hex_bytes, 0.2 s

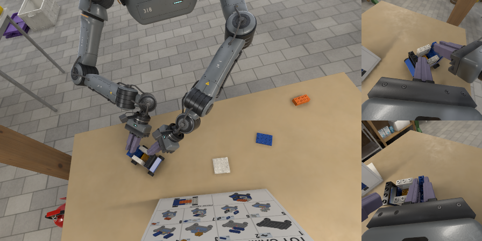R -319 687 258, -45 54 -71, -84 1 54, 14. L -221 666 231, -77 57 -28, -34 0 94, 0. Camera 785, -14 87 47, 99 15 0

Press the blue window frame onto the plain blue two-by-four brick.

8007FF801800800800B5A85E7E57159087F2762FF0
